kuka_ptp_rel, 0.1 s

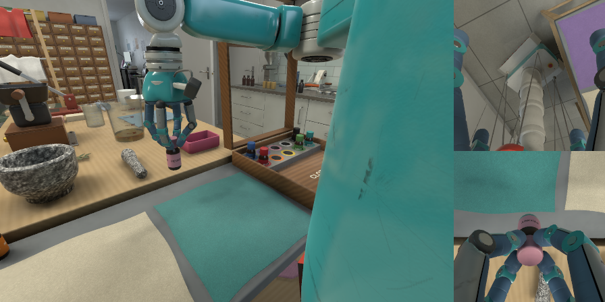R joints 45 72 -41 116 83 -95 26, 399 -342 1009, 1 1 -100, 91 42 1, 17, tips 0 -13 123, 14 0 123, 0 17 123, -16 0 123. L joints 92 93 -69 129 -66 93 57, 323 327 1169, 0 1 -100, 100 -1 0, 126, tips 0 73 123, 73 0 123, 0 -73 123, -73 0 123. Torso joints 523. Base. Head -60 24. Camera 123 -80 1151, 46 -79 -41, -86 -51 0

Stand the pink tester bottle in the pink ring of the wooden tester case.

R: PTP_REL {A1 -2.89, A2 3.83, A3 1.55, A4 0.26, A5 1.35, A6 2.10, A7 -3.06}
R: GRIP(1.6)
